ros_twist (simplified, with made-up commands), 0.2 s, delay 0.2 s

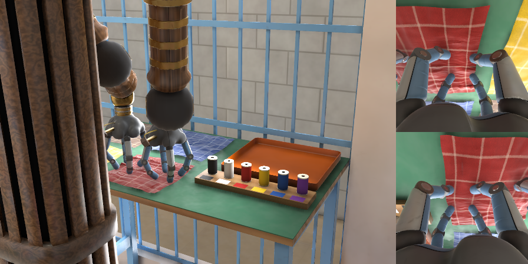R 464 64 -1, 0 0 -100, 70 71 0, 59, tips 0 -40 178, 40 0 179, 0 39 179, -43 0 179. L 461 230 -1, 0 0 -100, -72 70 0, 60, tips 0 39 179, 50 0 179, 0 -42 179, -43 0 179. Base. Camera -643 -750 618, 80 50 -33, 52 -85 -2

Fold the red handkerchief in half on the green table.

right_twist: {linear: {x: 0.000, y: 0.000, z: 0.000}, angular: {x: 0.00, y: 0.00, z: 0.00}}
right_gripper: {position: 0.046}
right_thumb: {thumb_x: 0.000, thumb_y: 0.013, thumb_z: 0.000}
right_index: {index_x: -0.010, index_y: 0.000, index_z: 0.000}
right_middle: {middle_x: 0.000, middle_y: -0.015, middle_z: 0.000}
right_ring: {ring_x: 0.016, ring_y: 0.000, ring_z: -0.001}
left_twist: {linear: {x: 0.000, y: 0.000, z: 0.000}, angular: {x: 0.00, y: 0.00, z: 0.00}}
left_gripper: {position: 0.047}
left_thumb: {thumb_x: 0.000, thumb_y: -0.013, thumb_z: 0.001}
left_index: {index_x: 0.000, index_y: 0.000, index_z: 0.000}
left_middle: {middle_x: 0.000, middle_y: 0.012, middle_z: 0.000}
left_ring: {ring_x: 0.006, ring_y: 0.000, ring_z: 0.003}
cmd_vel: {linear: {x: 0.000, y: 0.000}, angular: {z: 0.00}}
